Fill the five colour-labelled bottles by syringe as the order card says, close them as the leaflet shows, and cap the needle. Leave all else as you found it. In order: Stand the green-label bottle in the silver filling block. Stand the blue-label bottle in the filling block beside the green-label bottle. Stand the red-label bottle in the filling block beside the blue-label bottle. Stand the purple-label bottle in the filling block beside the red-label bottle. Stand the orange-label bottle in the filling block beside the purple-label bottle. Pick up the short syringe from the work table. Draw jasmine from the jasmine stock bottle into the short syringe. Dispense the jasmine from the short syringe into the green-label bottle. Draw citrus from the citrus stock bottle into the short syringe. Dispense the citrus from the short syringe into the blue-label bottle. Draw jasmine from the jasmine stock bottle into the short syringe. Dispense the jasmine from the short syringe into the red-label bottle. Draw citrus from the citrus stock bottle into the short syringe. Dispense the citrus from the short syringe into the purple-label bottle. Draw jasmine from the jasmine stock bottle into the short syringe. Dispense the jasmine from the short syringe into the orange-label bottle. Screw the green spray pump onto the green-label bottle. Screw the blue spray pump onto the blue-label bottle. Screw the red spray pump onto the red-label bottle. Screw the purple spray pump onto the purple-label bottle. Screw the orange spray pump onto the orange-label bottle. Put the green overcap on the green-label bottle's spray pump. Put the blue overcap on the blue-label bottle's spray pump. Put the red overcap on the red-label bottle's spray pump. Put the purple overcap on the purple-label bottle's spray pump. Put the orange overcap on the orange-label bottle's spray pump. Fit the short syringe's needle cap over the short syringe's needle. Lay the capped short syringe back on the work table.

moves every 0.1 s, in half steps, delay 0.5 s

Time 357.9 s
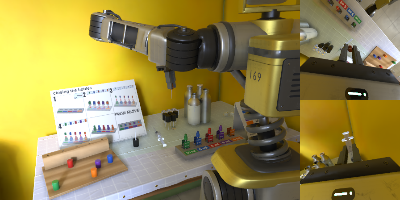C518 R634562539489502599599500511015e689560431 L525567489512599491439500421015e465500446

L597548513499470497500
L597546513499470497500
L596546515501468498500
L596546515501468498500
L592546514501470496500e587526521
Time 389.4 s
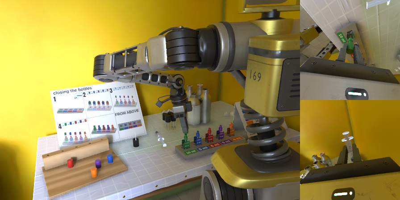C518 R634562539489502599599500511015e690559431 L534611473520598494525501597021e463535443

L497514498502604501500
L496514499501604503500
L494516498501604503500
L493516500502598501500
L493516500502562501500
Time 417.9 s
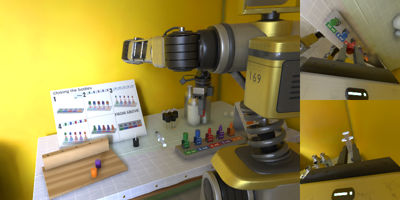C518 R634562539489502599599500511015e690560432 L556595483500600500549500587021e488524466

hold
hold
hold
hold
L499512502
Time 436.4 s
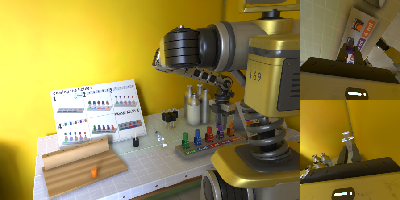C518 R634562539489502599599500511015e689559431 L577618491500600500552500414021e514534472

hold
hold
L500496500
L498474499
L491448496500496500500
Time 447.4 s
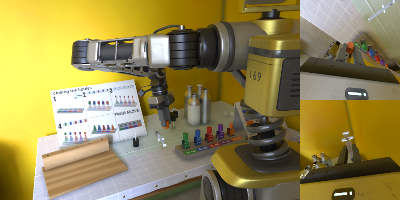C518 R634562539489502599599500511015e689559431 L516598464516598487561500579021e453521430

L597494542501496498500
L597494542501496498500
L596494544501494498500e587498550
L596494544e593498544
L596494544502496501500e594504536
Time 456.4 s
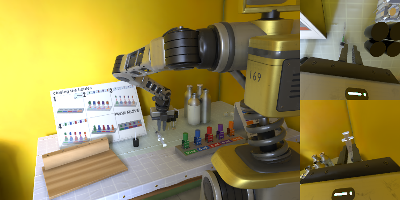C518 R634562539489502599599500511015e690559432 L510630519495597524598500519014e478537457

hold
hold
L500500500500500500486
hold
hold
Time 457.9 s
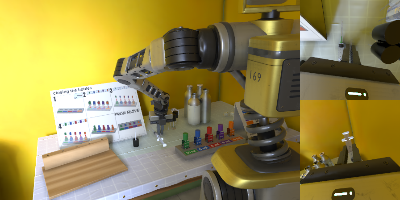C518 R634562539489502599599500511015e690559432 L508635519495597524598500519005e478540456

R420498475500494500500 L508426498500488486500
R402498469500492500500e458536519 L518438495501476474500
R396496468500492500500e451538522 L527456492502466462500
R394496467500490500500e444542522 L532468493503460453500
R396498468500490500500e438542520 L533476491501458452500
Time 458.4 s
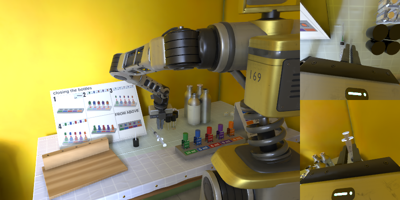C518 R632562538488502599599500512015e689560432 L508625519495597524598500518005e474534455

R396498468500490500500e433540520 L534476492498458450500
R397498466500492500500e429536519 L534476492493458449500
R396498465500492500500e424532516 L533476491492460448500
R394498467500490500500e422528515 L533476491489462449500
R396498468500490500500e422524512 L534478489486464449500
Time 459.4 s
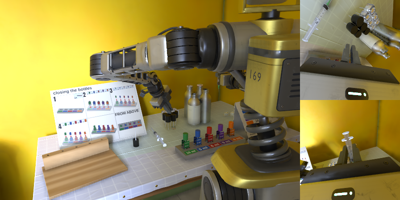C518 R578560521473502596596500527015e656580442 L523603515546582533545446571005e460532440

R440498481500494500500 L535510488468480447500
R468498490 L535508488468482447500
R491500496 L533506487467484449500
L527492489472488456500
L520476492478492465500
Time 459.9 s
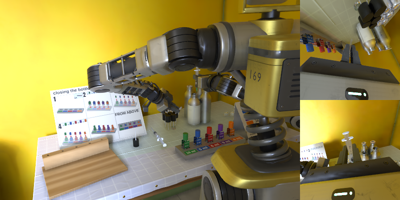C518 R547560511465502594594500535015e631584444 L533602511574557536489457590005e460545433

L512464496486496481500
L504462498
L500476500
L500492500
L500498500501500498500
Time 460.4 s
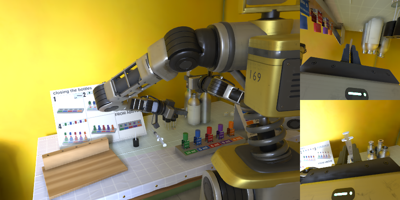C518 R541559509463501593593500537015e627584443 L541603508588532536465492593005e465555429

hold
hold
hold
hold
L501496503
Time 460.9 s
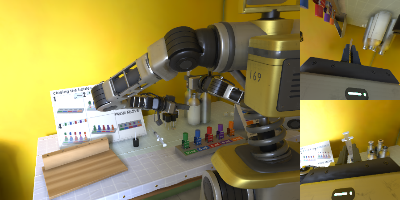C518 R541559509463501593593500537015e627584443 L542596508590527535463500593005e463554428

L501488503
L501484503
L499484502
L500484500
L500486500
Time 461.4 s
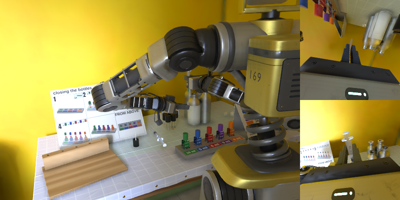C518 R541559509463501593593500537015e627584443 L542596508590526536463500593005e464554428

L500492500
hold
hold
L500484500
L500470500
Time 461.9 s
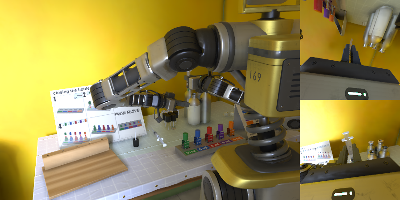C518 R541559509463501593593500537015e627584443 L542592508590526536463500593005e462552428

L500464500e486472503
L500466500e488474504
L500470500e492482502
L501478498
L500482500
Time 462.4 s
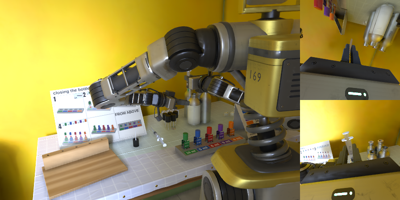C518 R541559509463501593593500537015e627584443 L542590508590526536463500593005e462551428

L500484500
L500486500
hold
hold
hold
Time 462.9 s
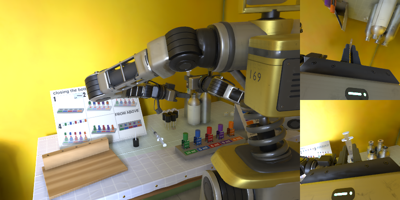C518 R541559509463501593593500537015e627584443 L542581508590526536463500593005e459545429

L502488501
L502484501
L500482500
L500480500
hold
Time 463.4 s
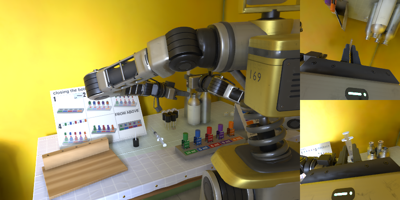C518 R541558509463500593593500537015e627584443 L542580508589527536463500593005e458545428

hold
hold
L503494499
L503502499
L501508498
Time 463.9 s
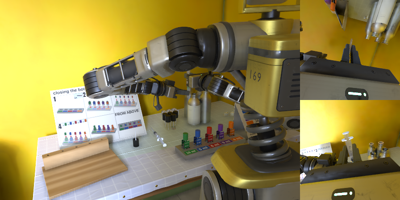C518 R541557509463499593593501537015e627584444 L542578508589528536463500593005e458543429

L500510500
L500512500
L500514500
L498512499
hold
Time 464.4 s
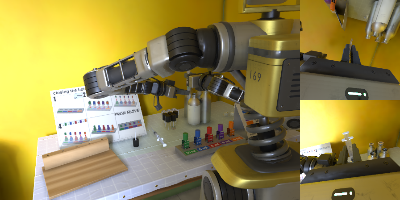C518 R541557509463499593593500537015e627584444 L542578508589527536463500593005e458544429

L498506499
hold
hold
hold
hold
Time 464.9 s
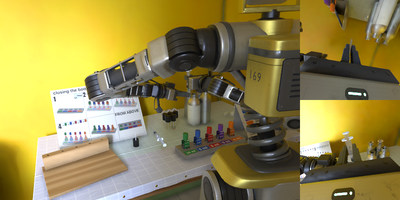C518 R541559510463501593593500537015e627584443 L542581508590526536463500593005e459546429

hold
hold
hold
hold
L498502499
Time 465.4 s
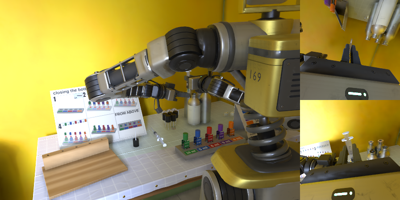C518 R541560509463502593593500537015e627584443 L542581508590526536463500593005e459546428

L498500499499500502520
hold
hold
hold
L496498499
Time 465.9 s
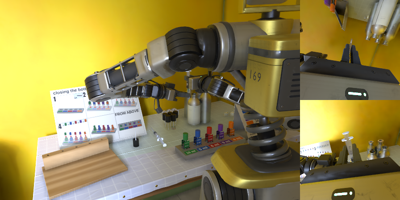C518 R541560510463502593593500537015e627584443 L542581508590526536463500593005e459546428

L477492491
L455484481500500500505
L444464476
R504502501499500497500 L442442475500500500507
R528506505493498485500 L449422475
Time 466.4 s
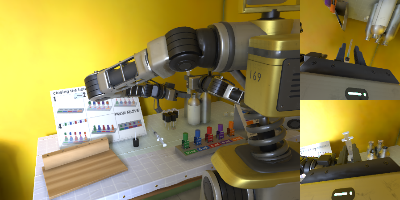C518 R541559509463501593593500537015e627584443 L542581508590526535463500593025e459546428

R556512507488496472500e554490520 L454410478500500500508
R581518509484494460500e576480530 L459406479
R596520512481492453500e587472535 L460408480501502498504
R601520511481490450500e592464536 L468426483
R601522511481488450500e593454534 L477446487
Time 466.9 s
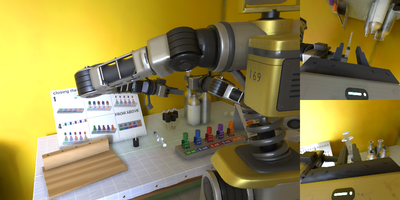C518 R542560510463502593593499537015e628584443 L530573503590527536463500593037e453539420

R601522511479486449500e595444528 L488470492500500500500
R603522510478484451500e593436523
R604520508478482454500
R601520508477480455500
R585516507480482462500
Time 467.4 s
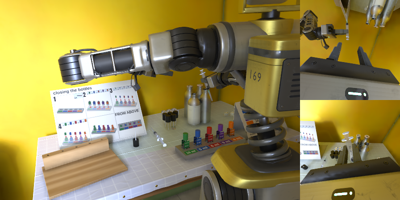C518 R566565512463532587583469546015e653575453 L519548498590526536463500593049e448526409

R564512505485486473500
R535508502491494484500
hold
R500500500
hold
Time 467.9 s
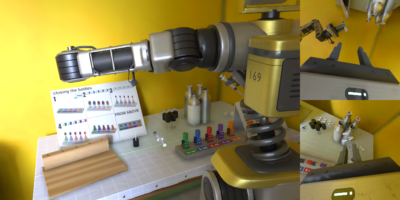C518 R591570514470561574557450565015e673561456 L518546497590526536463500593049e448525408

R500500500
R499504509499498497500
R499510530494492491500
R494516552489486485500
R489528565484480477500
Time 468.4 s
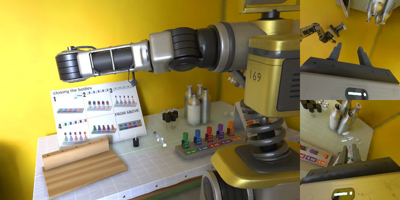C518 R600571515475569567546448571015e679555455 L518546497590526536463500593049e448525408

R482542565482476473500
R471556550479472474500
R458566529478472475500
R451576508479472478500
R447582493479472478500
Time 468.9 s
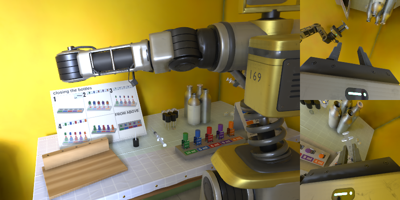C518 R600573521476574563539448576015e677553459 L518546497590526536463500593049e448525409

R446584487477472480500
R446584487479472481500
R444584486479472481500
R447582485479474481500
R453576487482476483500
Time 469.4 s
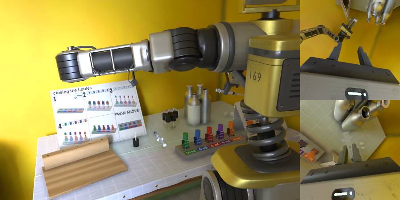C518 R591590532482589541506459591015e661552471 L518546497590526536463500593049e448525408

R462570491487480487500
R478560497491488492500
R490552500
R497546505500498500500
R499536504
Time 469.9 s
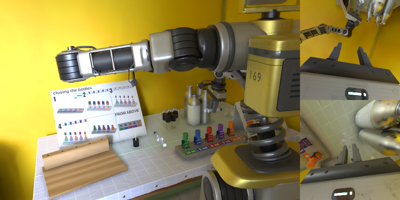C518 R576613529492598518475481595015e638555476 L518546497590526536463500593049e448525408

R501520503
hold
hold
hold
R500506500
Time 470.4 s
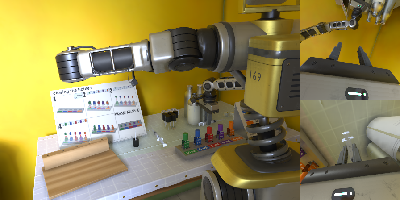C518 R570629528497599510464490593015e622557475 L518546497590526536463500593049e448525408

R499512502
R499514502
R499514502500500500512
hold
hold
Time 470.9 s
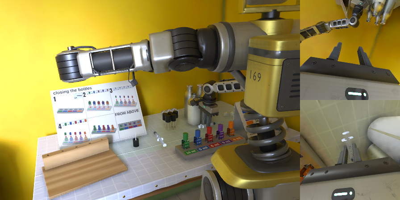C518 R570631528497599510464490593015e621557474 L518546497590526536463500593049e448525408

hold
hold
hold
hold
R500484500
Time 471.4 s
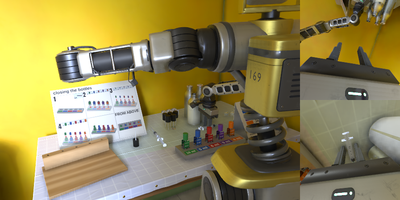C518 R570635529497599510464490593027e618558473 L518546497590526536463500593049e448525409

R501466498
R502456497
R502454494500500500507
R499448494
R502440494498500499510e524478514
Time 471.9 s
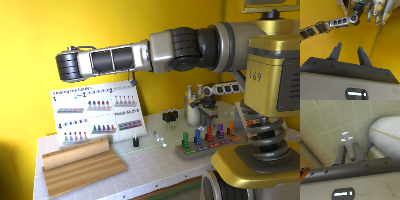C518 R570635529497599510464490593027e618558473 L518546497590526536463500593049e448525409

R502430494
R502426494500500500506
R501436496
R501454496
R501476498
